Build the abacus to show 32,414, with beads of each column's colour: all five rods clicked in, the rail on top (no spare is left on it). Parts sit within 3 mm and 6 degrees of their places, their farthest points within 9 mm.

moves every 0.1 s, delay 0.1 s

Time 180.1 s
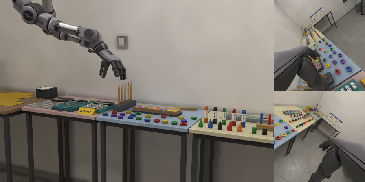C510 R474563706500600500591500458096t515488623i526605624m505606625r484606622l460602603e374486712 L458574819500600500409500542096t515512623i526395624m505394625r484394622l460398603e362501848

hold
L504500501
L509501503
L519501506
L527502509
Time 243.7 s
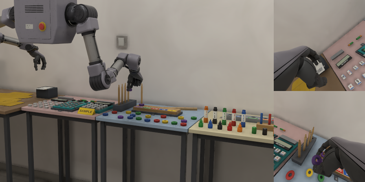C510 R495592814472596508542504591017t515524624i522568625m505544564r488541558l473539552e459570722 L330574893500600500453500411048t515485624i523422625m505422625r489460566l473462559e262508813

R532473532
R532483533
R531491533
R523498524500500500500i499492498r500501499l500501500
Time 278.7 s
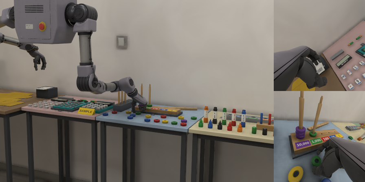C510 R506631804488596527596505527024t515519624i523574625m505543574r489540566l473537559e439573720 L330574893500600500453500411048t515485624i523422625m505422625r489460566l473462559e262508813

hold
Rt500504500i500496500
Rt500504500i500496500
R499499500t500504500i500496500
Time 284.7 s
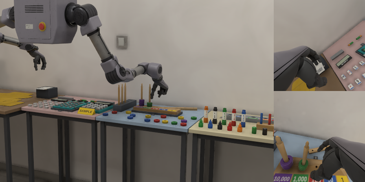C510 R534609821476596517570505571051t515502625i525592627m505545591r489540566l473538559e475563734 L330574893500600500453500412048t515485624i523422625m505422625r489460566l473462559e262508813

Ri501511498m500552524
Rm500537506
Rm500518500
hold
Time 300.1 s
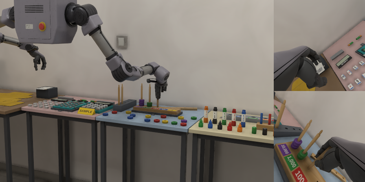C510 R536610819500597524500476597004t515538624i522559626m505554625r488543556l472540551e484558726 L331574892500600500453500412048t515485624i523422625m505422625r489460566l473462559e262508813

R499498500t500499500i500501500m500501500
R499493500i500501500m500502500
R499486500t500497500i500503500m500504500
R500474500t500493500i501506500m500510500r500499503l500499502
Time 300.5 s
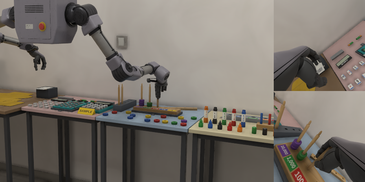C510 R536608819500597524500476597008t515536624i522561626m505556625r488543556l472540551e484558725 L330574893500600500453500412048t515485624i523422625m505422625r489460566l473462559e262508813

R500463500t500488500i501508500m500513500r500498506l500499504
R500457499r500497507l500499504
R500459499t500495500m500505500r500499506l500499505
R500467500r500500504l500499504
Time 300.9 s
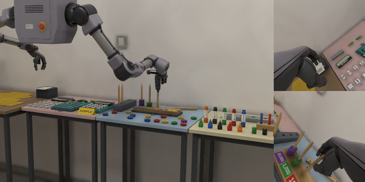C510 R536592819500597524500476597030t515524624i522569626m505569625r489540562l473539555e489555720 L330574893500600500453500412048t515485624i523422625m505422625r489460566l473462559e262508813

R500479501r500500503l500499504
R500491500
hold
R500500500
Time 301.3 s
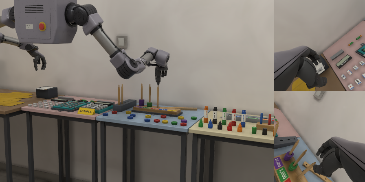C510 R536584820500597524500476597030t515524624i522569626m505570625r489540565l473538559e491553720 L330574893500600500453500411048t515485624i523422625m505422625r489460566l473462559e262508813

hold
hold
Rt500496501i501505501m500496498
Rt500485502i502517502m500484487
Rt500473501i503528500m500474467
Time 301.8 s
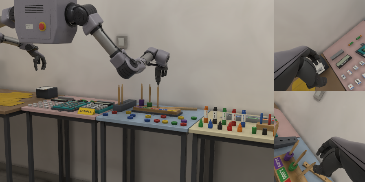C510 R536584820500597524500476597032t515523625i523572627m505567624r489540566l473538559e491553720 L330574893500600500453500412048t515485624i523422625m505422625r489460566l473462559e262508813

Rt500469498i503529497m500480461
Rt500477497i502519497m500491469
Rm500499481
hold
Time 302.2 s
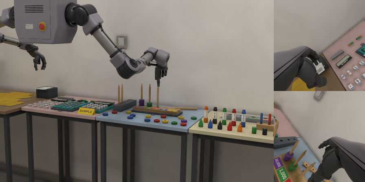C510 R536584820500597524500476597070t515489623i526605625m505544580r489540566l473538559e491553720 L330574893500600500453500411048t515485624i523422625m505422625r489460566l473462559e262508813

Rm500500495
hold
hold
R504500494499503502500t500503501i499494501
R509501486498507504500t500506501i499491501
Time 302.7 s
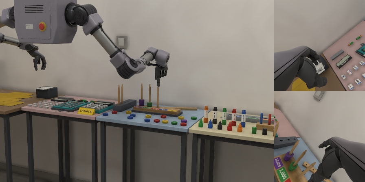C510 R536584819500597524500476597071t515488623i526605625m505544575r489540566l473538559e491553719 L330574893500600500453500411048t515485624i523422625m505422625r489460566l473462559e262508813

R514503477497512506500t500509501i499489500
R517506472497516508500t500511501i499490500
R516512470497517509500t500511500i499490500
R512517470497517509500t500511500i499490500
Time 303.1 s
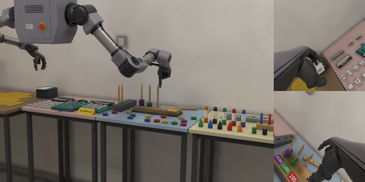C510 R542586810494598520520481596053t515499625i525591626m505544575r489540566l473538559e494548709 L331574893500600500453500412048t515485624i523422625m505422625r489460566l473462559e262508813

R507523470496517509500t500511500i499489500
R504528471496517509500t500511500i499490500
R503532472496518509500t500510500i500495500
R502533473496518508500t500502500i500497500
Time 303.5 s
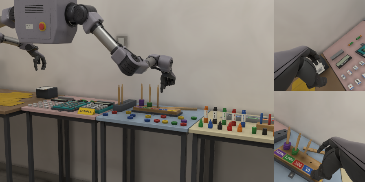C510 R544596797486597518545491589034t515512625i523578626m505544575r489540566l473538559e492547700 L330574893500600500453500412048t515485624i523422625m505422625r489460566l473462559e262508813

R501537472496517508500t500501500
R500541473496516508500t500501500
R501545479497513507500t500501500i500497500
R501546487498509504500t500506499i499493499m500500498r500500499l500500499
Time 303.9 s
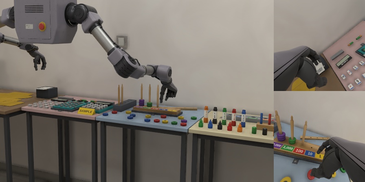C510 R545612786478596517566502575030t515515625i523576626m505544575r489540566l473538559e487551698 L330574892500600500453500412048t515485624i523422625m505422625r489460566l473462559e262508813

R500537494499504502500t500501500i500499500m500500499r500500501l500499500
R499525498t500501500i500502500
R501511500m500500501r500500501l500500501
hold
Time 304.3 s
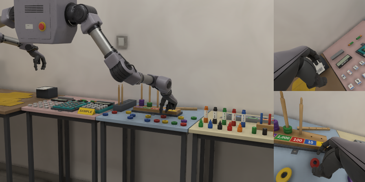C510 R544625783476596517570505572027t515517624i523574625m505544573r489540566l473537559e483555702 L330574893500600500453500411048t515485624i523422625m505422625r489460566l473462559e262508813

Ri500501500
hold
R500500499
hold
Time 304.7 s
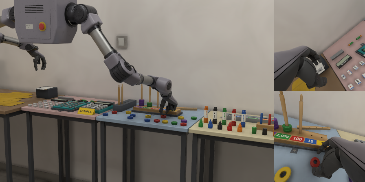C510 R545626783476596517570505572028t515517624i523576625m505544574r489540566l473538560e483556703 L330574893500600500453500411048t515485624i523422625m505422625r489460566l473462559e262508813

R500500500
hold
Rt500502500i500499500
R499505500t500504500i500497500
R499509500t500508499i499493499m500500498r500501498l500500498
R499511501t500502500i500498500m500499500r500500499l500500499
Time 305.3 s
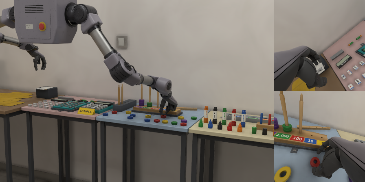C510 R544628783476596517570505572025t515519624i523574625m505544574r489540566l473538560e483556704 L331574893500600500453500412048t515485624i523422625m505422625r489460566l473462559e262508813

R499511501t500504500i500497500m500500501l500500501
R500508500i500497501m500500501r500500501l500500501
Rt500504500
Rt500504500i500496500
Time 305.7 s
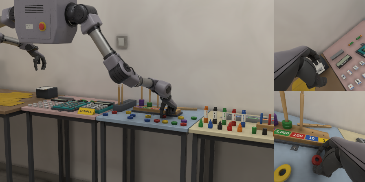C510 R544631784476596517570505572019t515523624i523570625m505543575r489540565l473538560e482557706 L330574893500600500453500411048t515485624i523422625m505422625r489460566l473462559e262508813

Rt501506499i500495499m500500499
R499499499t501512497i499489496m500500497r500500497l500500497
R499493500t502517495i499483494
R500483501t501511497i499489497m500500497r500500497
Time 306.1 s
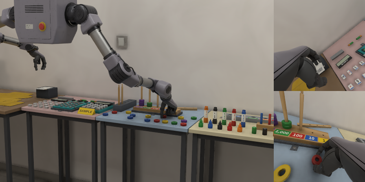C510 R544631783476596517570505572016t515525624i522569626m505544573r489540565l473538559e482557706 L330574893500600500453500411048t515485624i523422625m505422625r489460566l473462559e262508813

R500469507t502506499i500494499m500500497r500500497l500500498
R498457514m500500497l500500498
R496450522t502507499m500500497r500500497l500500498
R495450526t501509498i499491498m500500497r500500497l500500498
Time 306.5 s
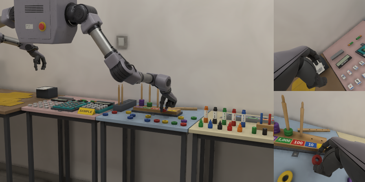C510 R544619786477596517570505571016t515525624i522569625m505544569r489540561l473538556e484554702 L330574892500600500453500412048t515485624i523422625m505422625r489460566l473462559e262508813

R495449528t501511497i499489497m500500497l500501498
R495450528t502512497i499487497m500500497r500501497l500501498
R495451530t503514497i499486496m500500497l500501498
R494454534t503515496i499484495l500501498
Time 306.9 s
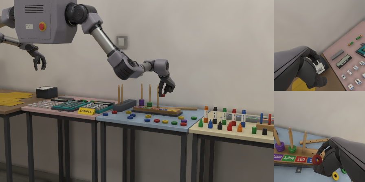C510 R541596799477596517570505571016t514525624i522568625m505544565r488541558l473539553e489552707 L330574893500600500453500411048t515485624i523422625m505422625r489460566l473462559e262508813

R492467541m500501498r500501499
R491480545t503513497i499487496l500501499
R492492538t502508498i499493498r500501499l500501499
R495498525t502506499i499494499
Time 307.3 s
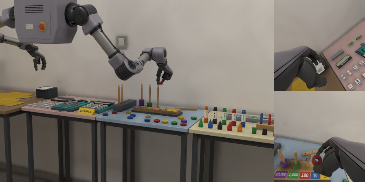C510 R538583816476596517570505572016t514525624i522568625m505545563r488542556l472540551e486557727 L330574893500600500453500411048t515485624i523422625m505422625r489460566l473462559e262509813

R498502510
Rl500500501
R500500500m500500501r500500501
hold
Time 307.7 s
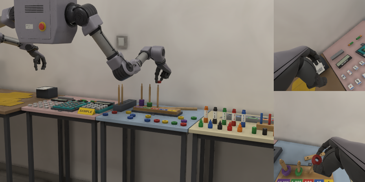C510 R538584820476596517570505572017t515525624i522569626m505545563r488543556l472540551e485558731 L330574893500600500453500411048t515485624i523422625m505422625r489460566l473462559e262508813

hold
hold
R500506499
R499512498
R499519499
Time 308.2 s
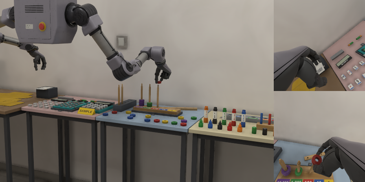C510 R537586819476596517570505572017t515525624i522569626m505545564r488543557l472540552e484558730 L331574893500600500453500411048t515485624i523422625m505422625r489460566l473462559e262508813

R500523500
R500529500
R500534500
R500543500
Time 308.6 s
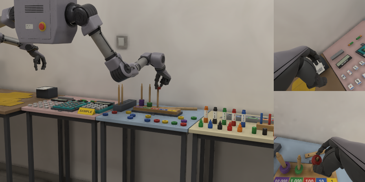C510 R537595819476596517570505572017t515524624i522568626m505545564r488543557l472540552e482560731 L330574893500600500453500412048t515485624i523422625m505422625r489460566l473462559e262508813

R500549500t501508498
R500549500t501510498i499492498m500500499
R500545500t501512497i499490497r500500499l500500499
R500534500t502513497i499488496
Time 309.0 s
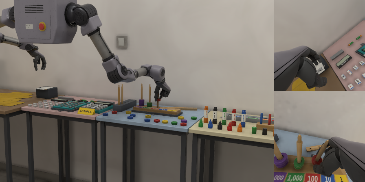C510 R537615819476596517569505572017t515525624i522568626m505545563r488543557l472540552e477562734 L330574893500600500453500411048t515485624i523422625m505422625r489460566l473462559e262508813

R500522500t501510498i499490497
R501509500t501503500i500497500r500500501l500500501
R501504500t500499500i500501500r500500501l500500501
Ri500501500
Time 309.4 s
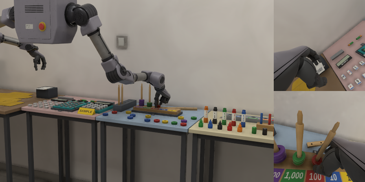C510 R537623819476596517570505572018t515524624i522569626m505545563r488543557l472540551e475562737 L330574893500600500453500411048t515485624i523422625m505422625r489460566l473462559e262508813

R500500500t500499500i500501500
Ri500502500
Rt500498500i500503500
R501499500t500499500
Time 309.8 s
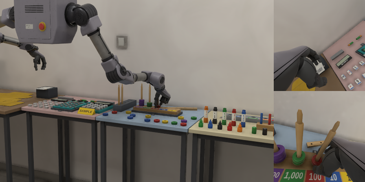C510 R537623819476596517570505572020t514522624i523571625m505545563r488543557l472540552e475562737 L330574893500600500453500411048t515485624i523422625m505422625r489460566l473462559e262508813

R504495497t500496500i500505500m500500502r500500501l500500501
R509490492t500496500m500499506r500498504l500499504
R514484482500497500500r500498506l501498505
R515482473500492500500m500500506r500498507l501498505
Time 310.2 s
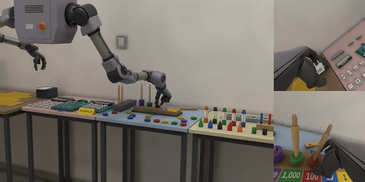C510 R540620817476596517570505572026t514519624i523575625m505544567r488541559l472539554e477562735 L330574893500600500453500412048t515485624i523422625m505422625r489460566l473462559e262508813

R509488466500486500500t501499500m500500506l500499504
R499496464500483500500r500500503
R493501463500481501500
R492502463500480501500t500499500m500500501r500500501
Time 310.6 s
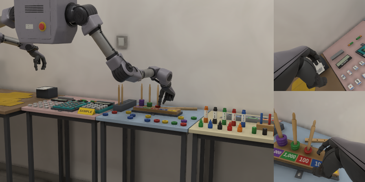C510 R541617801473596511551505586027t515518624i523576625m505544573r489540565l473538559e486557718 L330574893500600500453500412048t515485624i523422625m505422625r489460566l473462559e262508813

R493502463500479500500m500500501
R493502463500480500500
R492503463500480501500
R492503463500480501500
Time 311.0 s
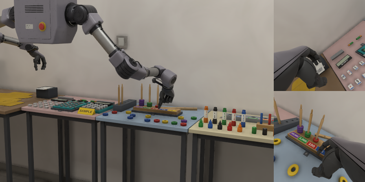C510 R538618786472596502524505597028t515517624i523576625m505544574r489540566l473538559e491550706 L330574893500600500453500412048t515485624i523422625m505422625r489460566l473462559e262508813

R492504462500480501500
R492506460500481501500
R492512459500484501500
R493518459500487500500
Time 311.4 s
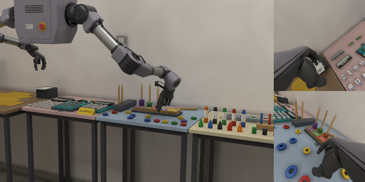C510 R535620769472596495497504600028t515517624i523576625m505544574r489540566l473538559e495544698 L331574893500600500453500412048t515485624i523422625m505422625r489460566l473462559e262508813

R495519468500492500500
R498514482
R500507493
R500503498499500500500
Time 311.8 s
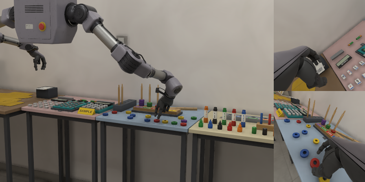C510 R533626760472596493490504599028t515517624i523576625m505544574r489540566l473538559e494543696 L330574893500600500453500411048t515485624i523422625m505422625r489460566l473462559e262508813

hold
hold
hold
R500504500t500501500i500499500
R500509500t500506500i500495500m500500499r500500499
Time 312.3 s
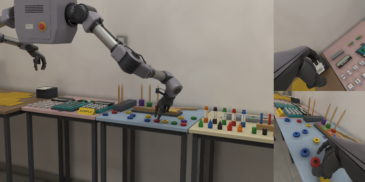C510 R533627759472596492490505599028t515517624i523576625m505544574r489540566l473538559e494544696 L330574893500600500453500412048t515485624i523422625m505422625r489460566l473462559e262508813

R499512500t500501500i500499500m500499500r500500501
R499511500500499500500t500504500i500497500m500499500
R500507499t500504500i500496500m500500501r500500501
R501502500500500500500
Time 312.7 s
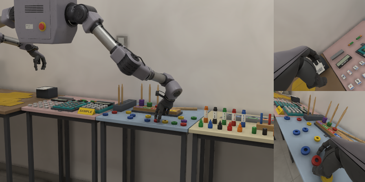C510 R533631759472596492489505599022t515520624i523572625m505543574r489540566l473538559e493547700 L330574893500600500453500411048t515485624i523422625m505422625r489460566l473462559e262508813

Rt500504500i500496500
R500500500t500504500i500496500
R500499500t500505499i499495499m500500499r500500499
R500494500t501511497i499489497m500500497r500500497l500500498
